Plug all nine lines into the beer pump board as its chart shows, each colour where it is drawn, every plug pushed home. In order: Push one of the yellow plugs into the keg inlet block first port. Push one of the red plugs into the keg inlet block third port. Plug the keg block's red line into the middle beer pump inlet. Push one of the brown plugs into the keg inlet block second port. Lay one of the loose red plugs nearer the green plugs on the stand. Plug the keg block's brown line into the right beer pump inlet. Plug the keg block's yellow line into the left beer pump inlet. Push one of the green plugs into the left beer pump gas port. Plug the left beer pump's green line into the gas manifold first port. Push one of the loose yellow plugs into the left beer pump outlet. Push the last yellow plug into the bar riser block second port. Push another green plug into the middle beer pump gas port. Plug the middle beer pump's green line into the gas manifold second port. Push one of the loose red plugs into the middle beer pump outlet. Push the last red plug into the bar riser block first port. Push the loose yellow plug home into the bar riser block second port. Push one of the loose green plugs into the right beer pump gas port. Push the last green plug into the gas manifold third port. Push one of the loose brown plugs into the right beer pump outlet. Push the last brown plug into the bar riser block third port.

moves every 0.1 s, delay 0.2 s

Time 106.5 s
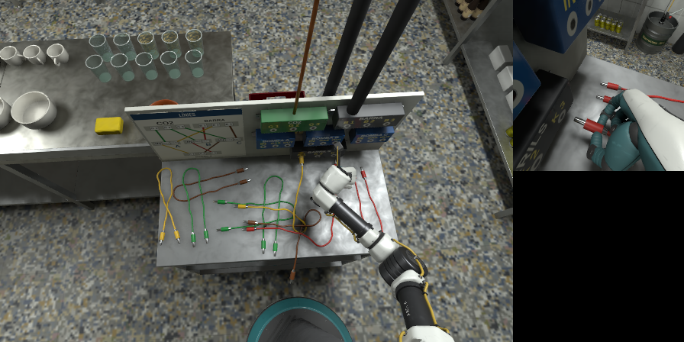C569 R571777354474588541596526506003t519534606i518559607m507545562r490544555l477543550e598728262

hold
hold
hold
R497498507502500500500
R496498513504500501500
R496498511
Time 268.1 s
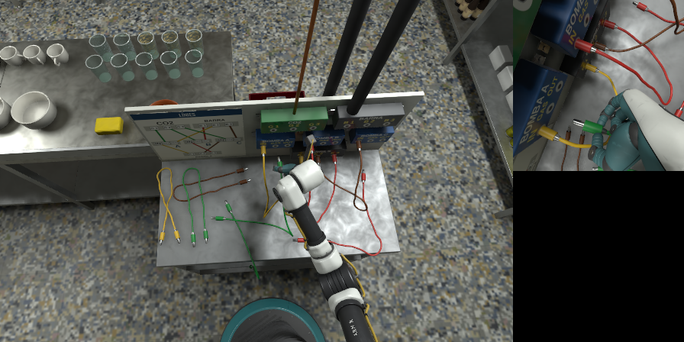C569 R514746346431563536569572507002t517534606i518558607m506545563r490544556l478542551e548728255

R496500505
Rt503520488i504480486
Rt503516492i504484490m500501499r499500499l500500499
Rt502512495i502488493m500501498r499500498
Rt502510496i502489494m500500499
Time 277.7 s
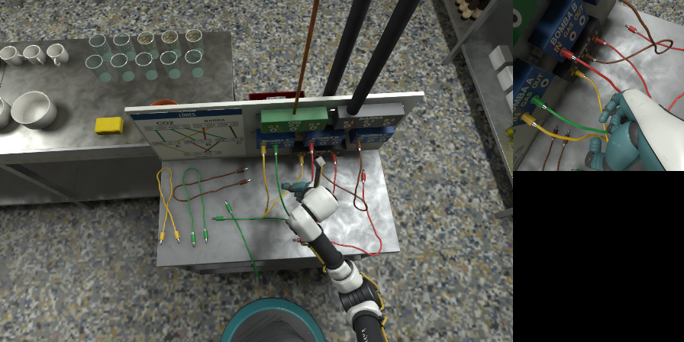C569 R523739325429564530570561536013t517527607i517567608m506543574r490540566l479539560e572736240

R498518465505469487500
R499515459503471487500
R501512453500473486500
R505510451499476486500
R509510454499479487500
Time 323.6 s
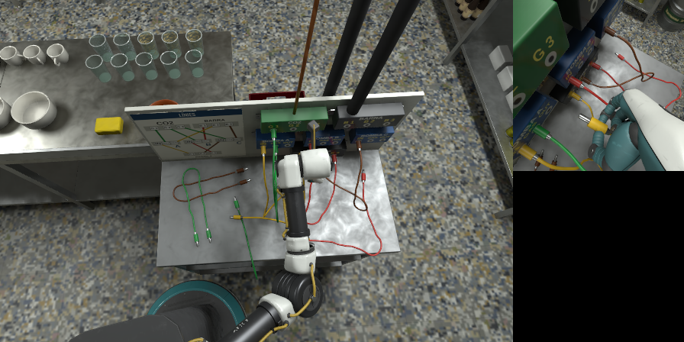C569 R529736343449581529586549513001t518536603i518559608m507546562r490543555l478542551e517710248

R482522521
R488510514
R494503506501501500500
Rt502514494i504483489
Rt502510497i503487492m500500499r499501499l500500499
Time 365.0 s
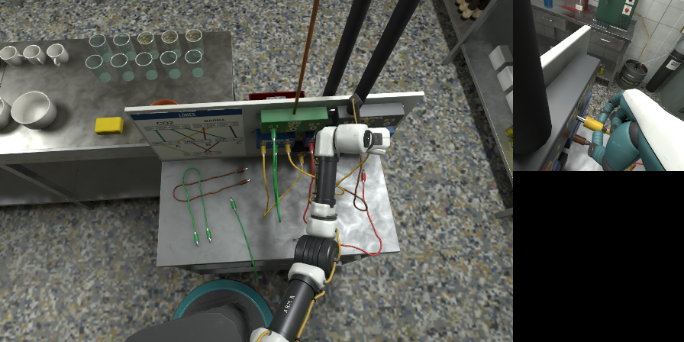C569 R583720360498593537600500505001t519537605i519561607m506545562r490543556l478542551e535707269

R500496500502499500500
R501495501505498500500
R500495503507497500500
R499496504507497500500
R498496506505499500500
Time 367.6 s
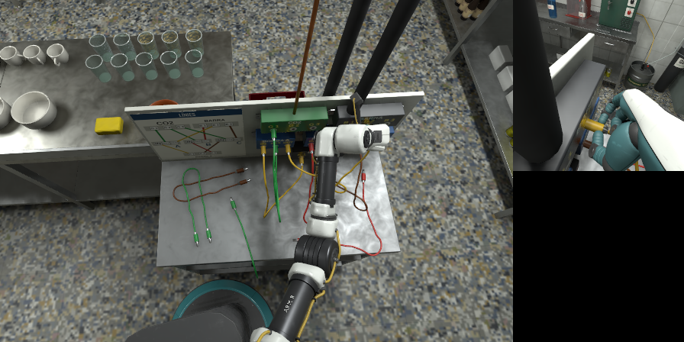C569 R582719364497589546600500505003t517536606i518563608m506545562r490543556l478542551e535707269

Rt500493501i500504499m500499507r500500504l501497503
Rm500498507r500499504l500498504
Ri500499500m500500506r500499503l501498504
R500490494m500500505r500497504l501500505
R502477487t500499500m500501504r500498504
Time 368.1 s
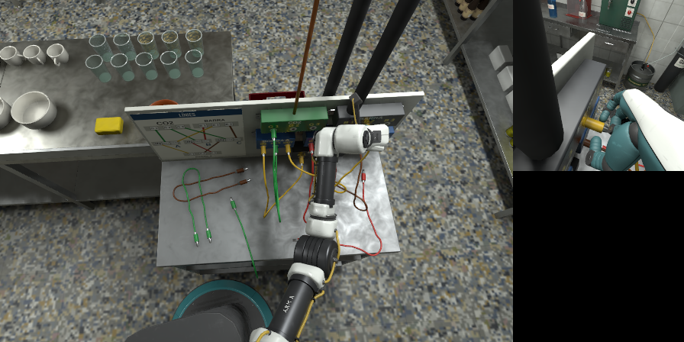C569 R582719364497589546600500506012t517528607i517568607m506543570r490542561l478539555e535707269

R501464477500500499500l500500503
R498458466499500498500r500500502
R487468456496498494500r500500502l500500501
R473488449492495490500
R458507449489489487500
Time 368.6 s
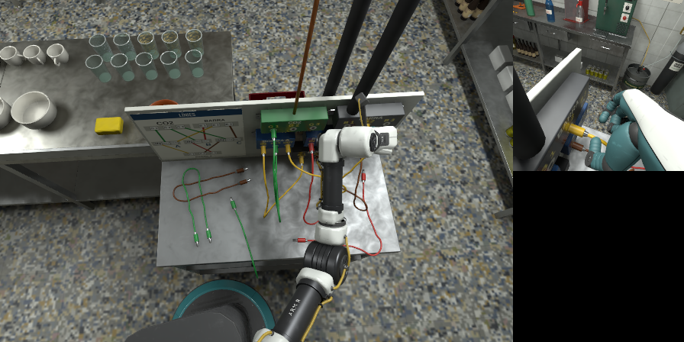C569 R582705353501590544600497506013t517527607i517567608m506544574r490540565l479539559e544707262

R447516454488483485500
R440519460489478486500
R435521464490474488500
R436519466492472491500
R438517467494473494500
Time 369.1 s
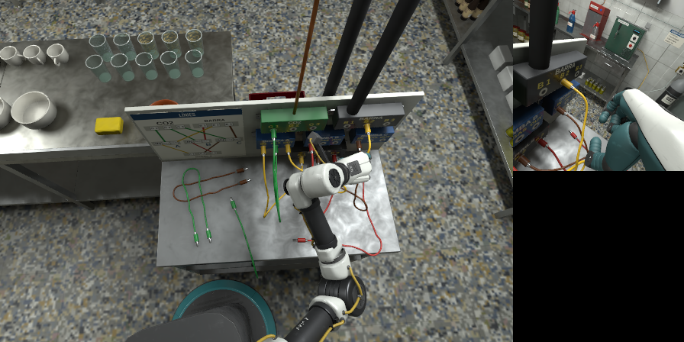C569 R558712331512594531591477535013t517527607i517567608m506544574r490540566l479539559e551718243

R442515468496476498500
R449513470497482502500
R457510474497487505500
R464509478497492508500
R473507485498496509500
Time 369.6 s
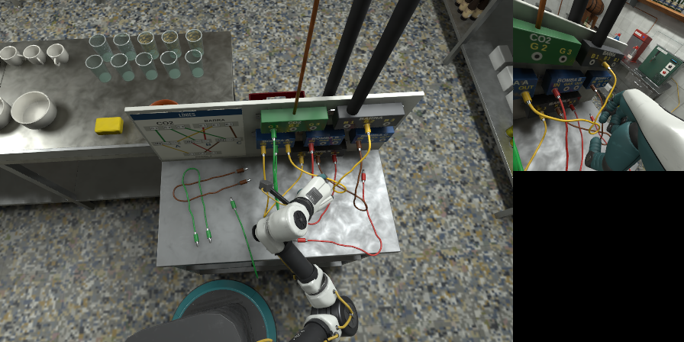C569 R531720314503596528571478567013t517527607i517567608m506544574r490540566l479539559e546729232

R484503492
hold
hold
hold
hold
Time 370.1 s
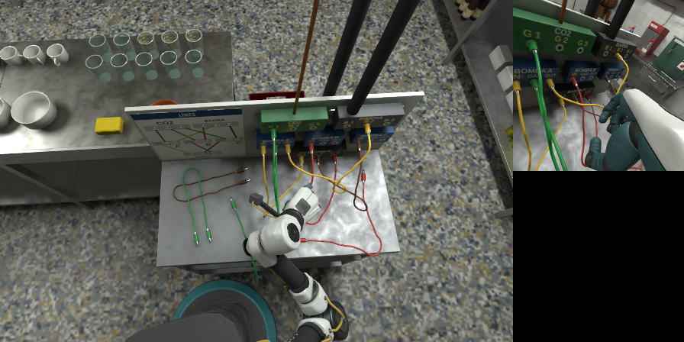C569 R526722311496596527571484568013t517527607i517567608m506544574r490540566l479539559e543732230

R497499501
R496499502
R496500502
hold
hold
hold
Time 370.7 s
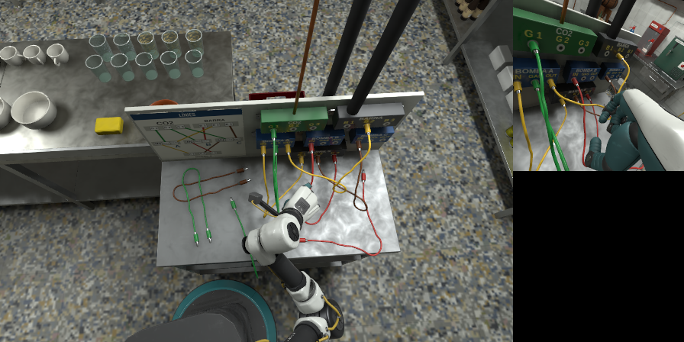C569 R525722311496596527571484568013t517527607i517567608m506544574r490540566l479539559e540733230

B499500501
B494499510
B485498526
B474497543
B466496556
B461494565
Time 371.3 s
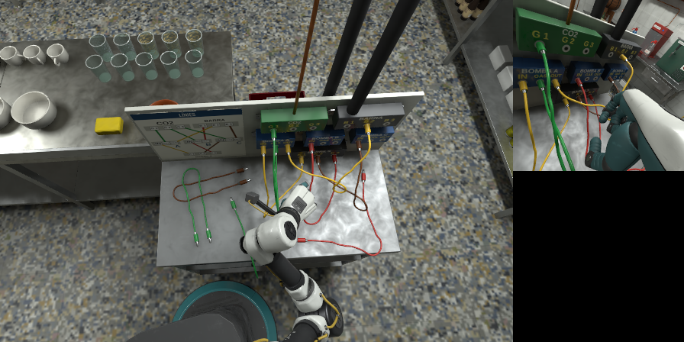C569 R520723312495596526568484572013t517527607i517567608m506544574r490540566l479539559e540733231

B460493568
R499499501 B462494565
B467495558
B473496546
B483498529
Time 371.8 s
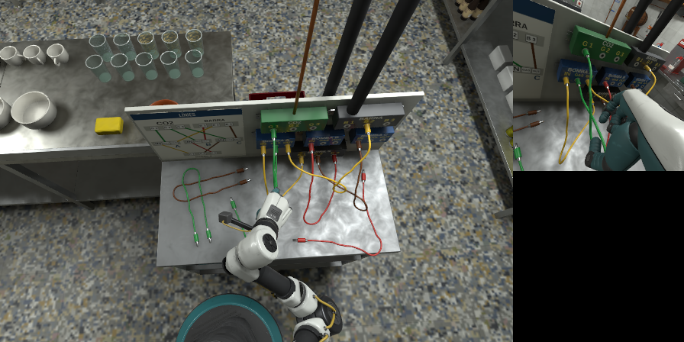C569 R501722305488596525549484586013t517527607i517567608m506544574r490540566l479539559e538733232

B493499513
hold
hold
hold
hold
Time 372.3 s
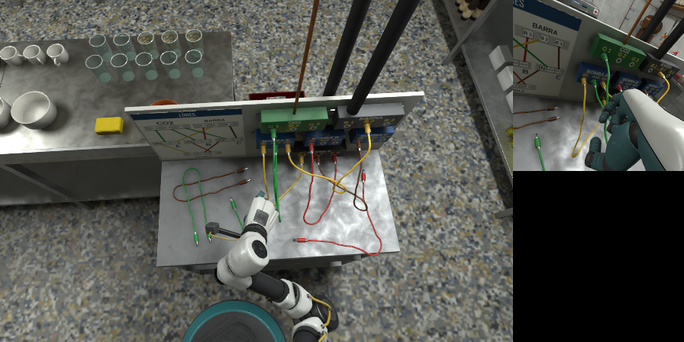C569 R494722303487596524543484589013t517527607i517567608m506544574r490540566l479539559e536734233

R498500498500501501500
R493508501501504504500
R486520505503508508500
R480534509503514511500
R478544511502519511500
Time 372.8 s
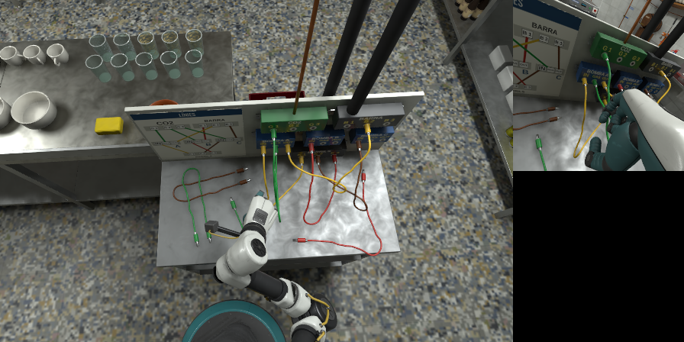C569 R493724304484596525546485587013t517527607i517567608m506544574r490540566l479539559e530738229

R478552512500522509500
R479557512499525507500
R480558514500527505500
R482558515501527505500
R485554516503524506500
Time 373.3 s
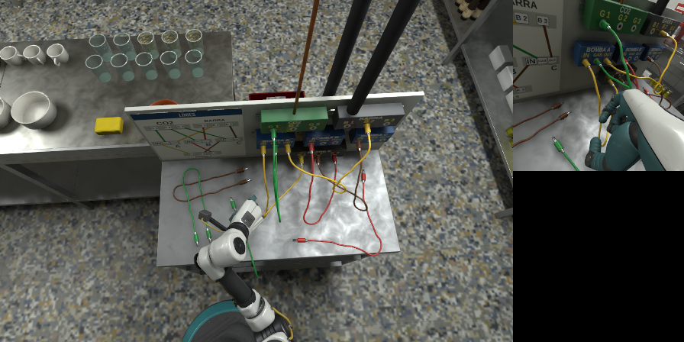C569 R483748310479592532575494566013t517527607i517567608m506544574r490540566l479539559e503748216

R489549515504520506500
R494545510504514505500
R498541505503508504500
R500535500
R501528498501501501500
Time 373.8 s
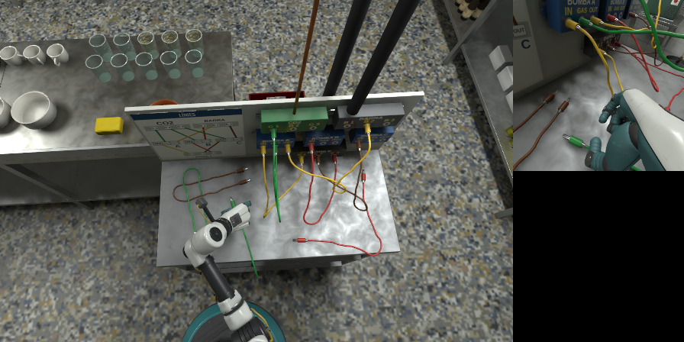C569 R478773317484589542593499537013t517527607i517567608m506544574r490540566l479539559e494748215

R500516497
R500506498
hold
hold
hold
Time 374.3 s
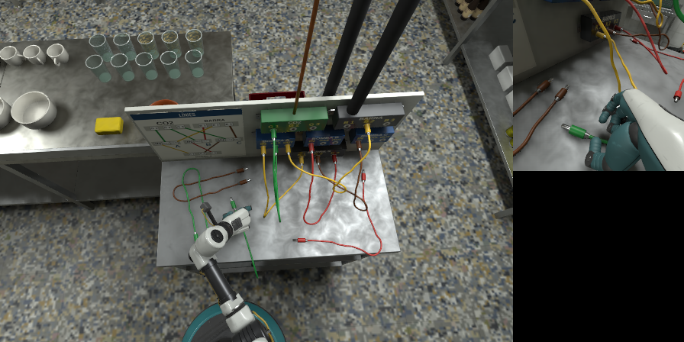C569 R478783317484588544593500536013t517527607i517567608m506544574r490540566l479539559e495748214

hold
hold
R501497499
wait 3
R498505504
R496512508500501500500
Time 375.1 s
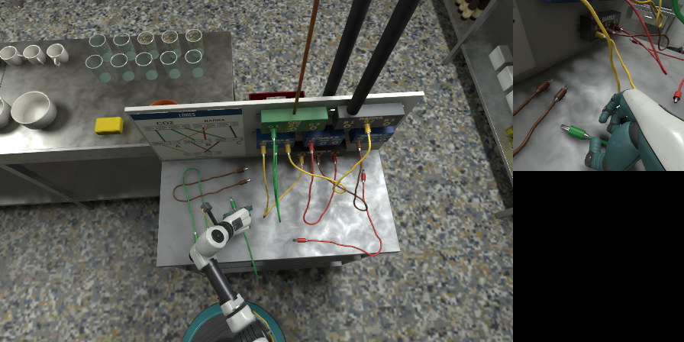C569 R479783317484588544593500536013t517527607i517567608m506544574r490540566l479539559e496748214

R494516511
R494516511
R494514511501500501500
R496512509
R497508507
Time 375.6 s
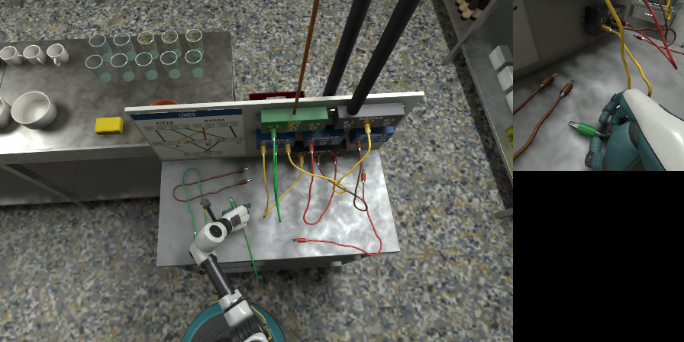C569 R476791322484588544594500535013t517527607i517567608m506544574r490540566l479539559e493746219

R498504504
R499502501
hold
Rr500501500
Rt500505501i501496501
